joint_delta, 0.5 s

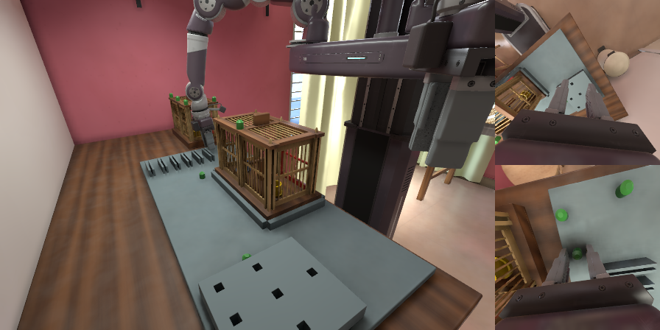R joints 36 68 23 78 -16 19 -20, 345 -418 813, -15 0 -99, 0 100 0, 34. L joints 26 22 26 109 0 23 -72, 366 339 1045, 1 0 -100, 71 71 0, 34. Torso joints 850. Base. Camera 650 434 1137, -45 -79 -43, -86 51 -3

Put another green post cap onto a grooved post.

R499495499504502503498466 B500500500
